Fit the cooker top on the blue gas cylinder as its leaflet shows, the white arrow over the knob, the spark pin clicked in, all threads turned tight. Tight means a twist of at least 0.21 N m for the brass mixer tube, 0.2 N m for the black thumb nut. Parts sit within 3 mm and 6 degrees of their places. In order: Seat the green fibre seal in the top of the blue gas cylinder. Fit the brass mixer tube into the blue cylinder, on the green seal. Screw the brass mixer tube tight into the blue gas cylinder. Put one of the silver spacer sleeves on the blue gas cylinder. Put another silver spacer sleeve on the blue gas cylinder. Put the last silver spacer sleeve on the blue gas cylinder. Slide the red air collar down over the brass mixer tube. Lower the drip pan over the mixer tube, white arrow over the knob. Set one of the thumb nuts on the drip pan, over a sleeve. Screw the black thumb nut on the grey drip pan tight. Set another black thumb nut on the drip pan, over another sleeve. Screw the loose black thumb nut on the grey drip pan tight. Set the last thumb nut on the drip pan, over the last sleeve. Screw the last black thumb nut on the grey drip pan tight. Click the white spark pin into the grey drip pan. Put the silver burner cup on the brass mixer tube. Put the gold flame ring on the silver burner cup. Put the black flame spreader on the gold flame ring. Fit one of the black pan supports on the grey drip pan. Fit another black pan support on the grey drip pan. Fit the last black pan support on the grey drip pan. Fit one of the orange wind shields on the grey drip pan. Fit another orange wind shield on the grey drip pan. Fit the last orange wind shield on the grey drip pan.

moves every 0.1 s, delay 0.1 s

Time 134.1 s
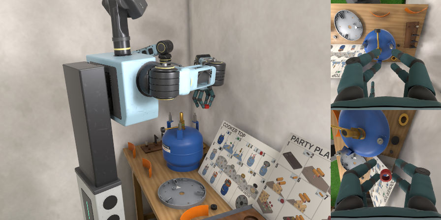C518 R543604592500600500581500558038t519473631i519527631m481520630r481480630e543548515 L496584599499600499465500594023t519519631i519481631m481481631r481519631e429550629

B498499506
B497498508
B495498510
B494497511
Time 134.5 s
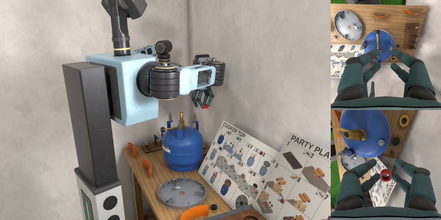C518 R542604593500600500580500560038t519473631i519527631m481520630r481480630e542548516 L495584599499600499463500593023t519519631i519481631m481481631r481519631e427550628

B494497513
B494497515
B493497517
B492497517
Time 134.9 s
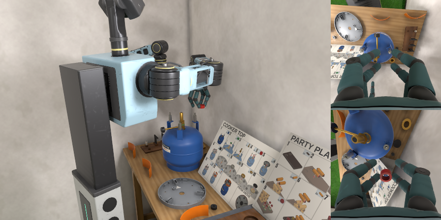C518 R537603594500600500578500562038t519473631i519527631m481520630r481480630e540548517 L490584598499600499460500592023t519519631i519481631m481481631r481519631e421550624

B492496518
B492496518
B492496518
B492496517
